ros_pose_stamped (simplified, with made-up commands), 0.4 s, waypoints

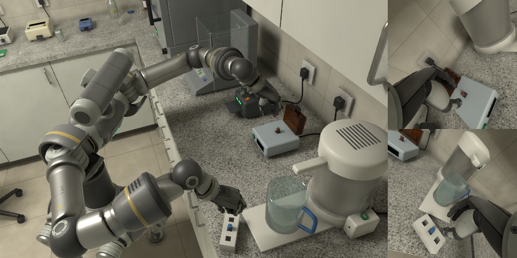R 734 -221 1042, 0 0 -100, 94 34 0, 23, tips 12 22 105, 20 57 105, 5 58 105, -8 34 56, -18 33 50. L 790 198 1063, 0 0 -100, -99 -17 0, 23, tips 13 -22 104, 20 -57 105, 5 -57 105, -8 -34 55, -18 -33 50. Camera 861 -710 1782, -29 70 -65, 95 30 -10
right_pose: {position: {x: 0.7337, y: -0.2214, z: 1.0422}, orientation: {x: -0.573, y: -0.819, z: -0.001, w: 0.001}}
right_gripper: {position: 0.0227}
right_thumb: {thumb_x: 0.0125, thumb_y: 0.0218, thumb_z: 0.1048}
right_index: {index_x: 0.0203, index_y: 0.0568, index_z: 0.1052}
right_middle: {middle_x: 0.0050, middle_y: 0.0575, middle_z: 0.1048}
right_ring: {ring_x: -0.0080, ring_y: 0.0337, ring_z: 0.0555}
right_little: {little_x: -0.0179, little_y: 0.0325, little_z: 0.0502}
left_pose: {position: {x: 0.7897, y: 0.1975, z: 1.0635}, orientation: {x: -0.765, y: 0.643, z: 0.000, w: 0.003}}
left_gripper: {position: 0.0226}
left_thumb: {thumb_x: 0.0126, thumb_y: -0.0217, thumb_z: 0.1041}
left_index: {index_x: 0.0198, index_y: -0.0571, index_z: 0.1050}
left_middle: {middle_x: 0.0054, middle_y: -0.0567, middle_z: 0.1047}
left_ring: {ring_x: -0.0084, ring_y: -0.0337, ring_z: 0.0551}
left_little: {little_x: -0.0181, little_y: -0.0328, little_z: 0.0498}

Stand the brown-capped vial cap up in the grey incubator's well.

finished: true
